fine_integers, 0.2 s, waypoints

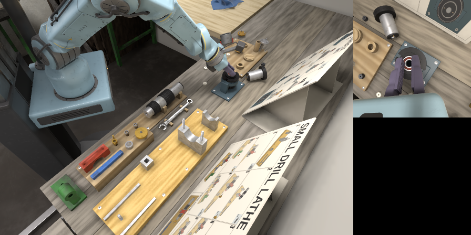R 628 -184 92, 68 -20 -71, -29 -96 -1, 15. Base. Camera 254 -739 636, 17 60 -78, 95 -30 -2
62828,-18377,9222,27779,-4223,11545,1472,0,0,0

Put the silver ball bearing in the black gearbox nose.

63175,-17958,10143,27931,-4166,11400,5180,-11,-6,0
